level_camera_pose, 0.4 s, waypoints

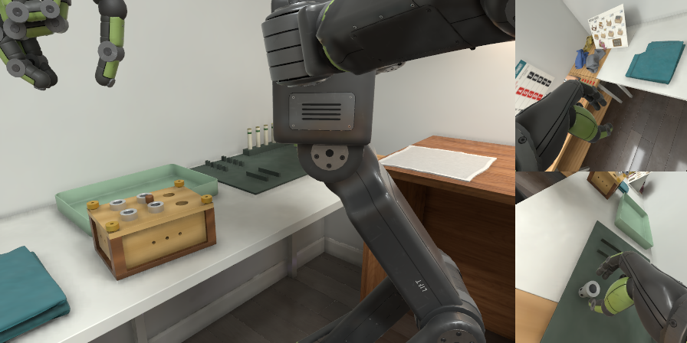R 170 345 1330, 0 100 -1, -78 0 -62, 46, tips 15 16 124, 24 77 126, 6 77 126, -10 40 66, -21 39 60. L -158 14 333, -1 100 0, 99 1 12, 34, tips 15 -22 125, 24 -71 125, 6 -71 125, -10 -40 66, -21 -39 59. Base. Camera 1192, -1 31 95, 100 3 0
R542586582500600499422500438046t500500500i500500500m500500500r500500500l500500500 L460503333499600500599501512034t500500500i500500500m500500500r500500500l500500500 B500500500

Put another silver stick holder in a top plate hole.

R542592582500600499422500438046i500499500r500501499 Lt501500500
